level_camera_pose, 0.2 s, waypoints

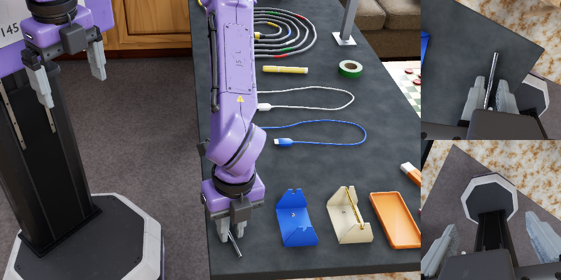R -225 407 593, 0 100 0, -65 0 -76, 94. L 39 635 470, 0 100 0, -94 0 -34, 19. Camera 655, 0 67 75, 100 -1 0
R444602398500600500435500424094 L510659367500600500406500466019

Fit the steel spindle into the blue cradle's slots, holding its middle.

L510661367500600500406500466019
